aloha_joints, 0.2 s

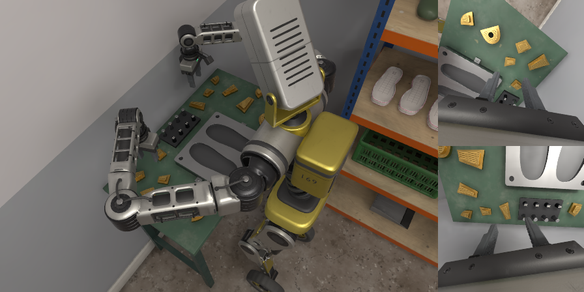R joints 84 33 -78 79 83 -97 31, 525 -180 215, 0 0 -100, -24 97 0, 55. L joints 93 47 -91 101 92 -91 -18, 452 203 216, 0 0 -100, 95 31 0, 45. Torso joints 459. Base. Camera -154 539 1169, 36 -43 -83, -83 -55 -8
[1.618, 0.814, -1.593, 1.764, 1.605, -1.580, -0.310, 0.41, 1.462, 0.576, -1.359, 1.382, 1.449, -1.702, 0.545, 0.50, 0.459, 0.000, 0.000, 0.000]

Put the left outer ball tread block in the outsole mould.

[1.537, 0.840, -1.620, 1.742, 1.535, -1.505, -0.597, 0.40, 1.462, 0.575, -1.360, 1.381, 1.449, -1.702, 0.544, 0.50, 0.459, 0.000, 0.000, 0.000]
